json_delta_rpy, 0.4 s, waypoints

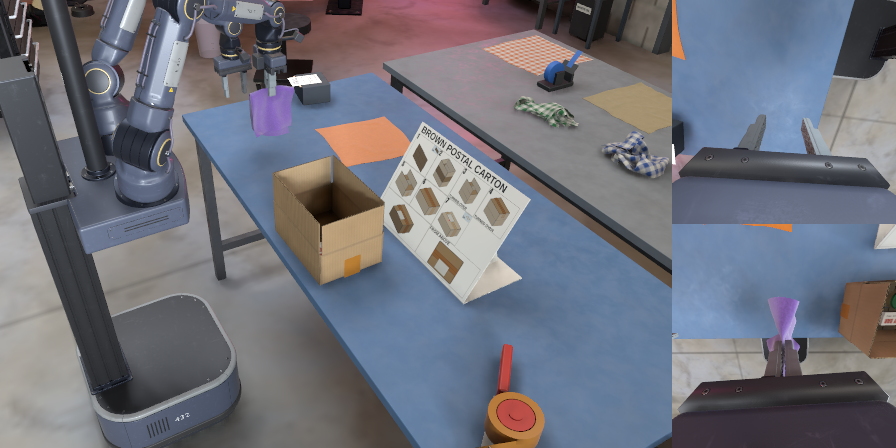R 467 -39 312, -1 3 -100, 4 -100 -3, 3. L 474 263 183, 0 0 -100, -100 -1 0, 51. Base. Camera -181 -1525 1083, 40 68 -61, 87 -50 1

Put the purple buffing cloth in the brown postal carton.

{"right": {"position": {"x": -0.9, "y": -133.0, "z": 53.0}, "rotation": {"roll": 3.2, "pitch": 2.3, "yaw": -0.7}, "grip": 0.04}, "left": {"position": {"x": -0.2, "y": -0.3, "z": 0.2}}}
